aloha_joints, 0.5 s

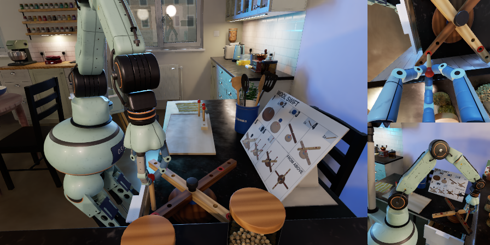R joints 49 26 100 9 49 -25, 319 -379 202, 1 0 -100, 87 -50 1, 13, tips 0 -13 145, 13 7 146, -13 7 146. Torso joints 275. Base. Camera 462 -783 527, -12 91 -40, 99 12 -3
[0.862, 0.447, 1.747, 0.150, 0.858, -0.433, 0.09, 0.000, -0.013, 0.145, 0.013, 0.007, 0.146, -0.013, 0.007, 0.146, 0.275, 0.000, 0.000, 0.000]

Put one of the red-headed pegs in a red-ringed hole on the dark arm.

[0.860, 0.462, 1.754, 0.149, 0.829, -0.433, 0.00, 0.000, 0.006, 0.134, -0.011, -0.007, 0.129, 0.011, -0.006, 0.128, 0.275, 0.000, 0.000, 0.000]
